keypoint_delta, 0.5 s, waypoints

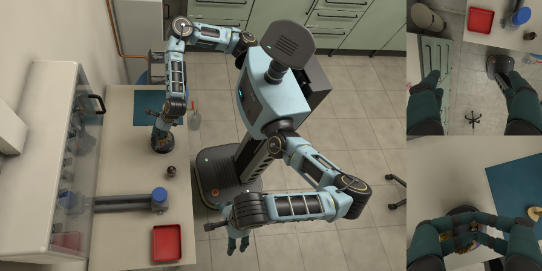R -81 1057 574, -34 94 6, 18 0 98, 0, tips 19 -7 108, 19 7 108, -19 9 109, -19 -8 109. L 170 794 124, 0 100 0, -24 0 97, 112, tips 19 66 131, 19 -66 131, -19 -66 131, -19 66 131. Base. Camera 1133, 10 88 46, 99 -12 0

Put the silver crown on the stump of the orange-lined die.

R500500500498500488502500512t500493501i500507501m500506500r500494500 L500500500500500500500500500 B500500500
